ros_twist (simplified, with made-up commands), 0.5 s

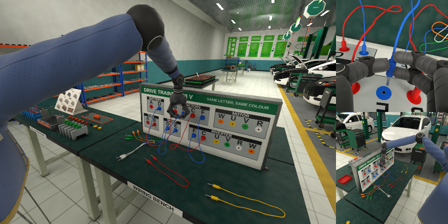R 963 58 257, 11 7 -99, -55 83 0, 5, tips 0 -15 159, 15 12 160, -15 12 161. Base. Camera 371 -688 642, 53 78 -34, 83 -56 1

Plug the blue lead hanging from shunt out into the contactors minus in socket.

twist: {linear: {x: 0.045, y: 0.017, z: 0.003}, angular: {x: -0.03, y: 0.05, z: -0.07}}
gripper: {position: 0.000}
thumb: {thumb_x: 0.000, thumb_y: 0.000, thumb_z: 0.000}
index: {index_x: 0.000, index_y: 0.000, index_z: 0.000}
middle: {middle_x: 0.000, middle_y: 0.000, middle_z: 0.000}
cmd_vel: {linear: {x: 0.000, y: 0.000}, angular: {z: 0.000}}
